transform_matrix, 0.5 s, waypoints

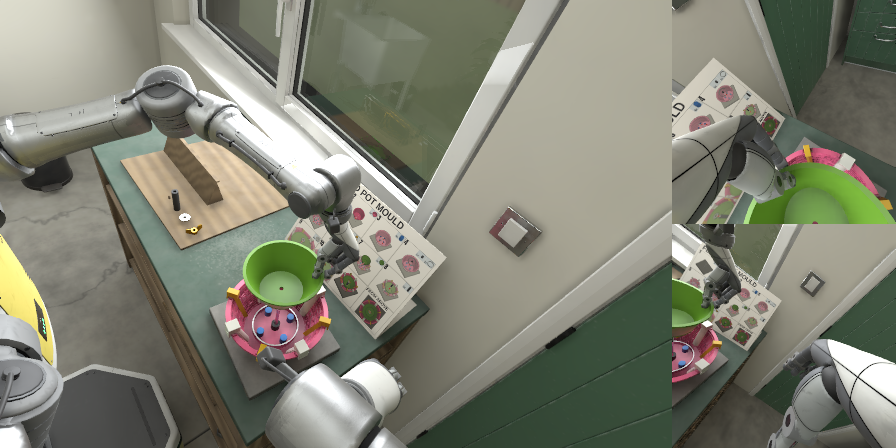R 449 -464 332, 0 0 -100, 100 0 0, 104, tips 9 -10 133, 25 112 135, 6 113 135, -11 113 131. L 604 -212 246, -46 8 -88, -77 47 44, 0, tips 17 -44 134, 18 -56 135, 7 -49 68, -11 -47 61. Base. Camera 237 -513 867, 55 46 -70, 77 -60 22
right matrix: 0.000 1.000 -0.003 0.449 1.000 0.000 0.000 -0.464 0.000 -0.003 -1.000 0.332; gripper: 0.104; thumb: 0.009 -0.010 0.133; index: 0.025 0.112 0.135; middle: 0.006 0.113 0.135; ring: -0.011 0.113 0.131
left matrix: -0.448 -0.766 -0.462 0.604 -0.881 0.466 0.082 -0.212 0.153 0.443 -0.883 0.246; gripper: 0.000; thumb: 0.017 -0.044 0.134; index: 0.018 -0.056 0.135; middle: 0.007 -0.049 0.068; ring: -0.011 -0.047 0.061
base: 0.000 0.000 0.000

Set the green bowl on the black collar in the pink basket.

right matrix: 0.000 1.000 -0.002 0.450 1.000 0.000 0.001 -0.462 0.001 -0.002 -1.000 0.333; middle: 0.007 0.113 0.135
left matrix: -0.503 -0.731 -0.460 0.598 -0.849 0.517 0.107 -0.226 0.159 0.445 -0.881 0.212; thumb: 0.022 -0.079 0.115; index: 0.025 -0.023 0.115; middle: 0.007 -0.048 0.068
